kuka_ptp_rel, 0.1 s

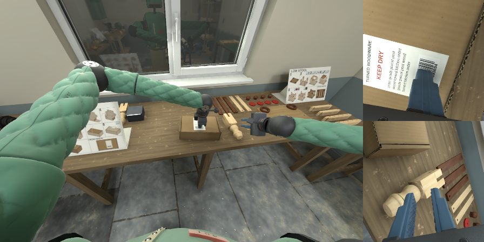R joints 103 83 -123 137 30 -41 -14, 633 -354 187, 74 24 -62, 65 -2 76, 22. L joints 93 15 -109 103 80 -71 -2, 698 -124 93, 14 0 -99, -99 4 -14, 0. Torso joints 720. Base. Head 0 43. Camera 144 -5 664, 73 0 -69, 0 -100 0

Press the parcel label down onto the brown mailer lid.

; hold
